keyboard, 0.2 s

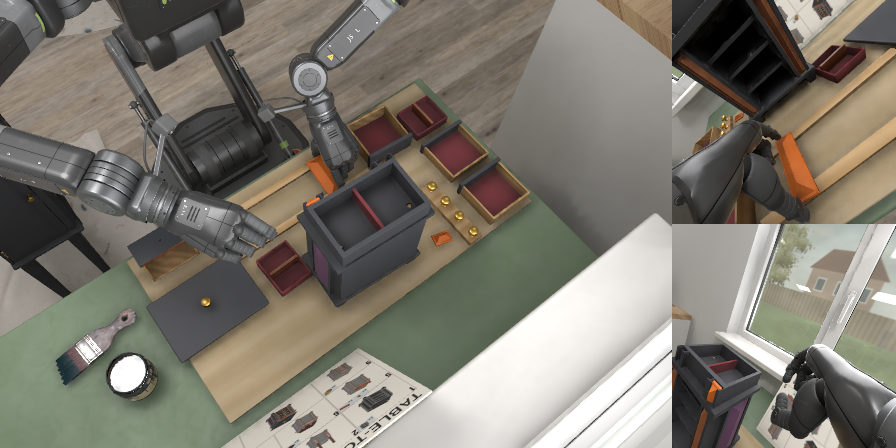R -97 799 360, 61 79 1, 70 -53 -47, 8, tips 17 29 106, 19 60 107, 6 44 68, -10 41 60, -20 38 55. L -2 1082 630, 1 100 -1, -52 1 86, 72, tips 15 13 123, 15 -105 123, 6 -43 74, -10 -40 66, -21 -39 60. Base. Camera 1887, 1 90 43, 100 -1 0

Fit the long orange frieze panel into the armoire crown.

R> x1 L> f1 x1
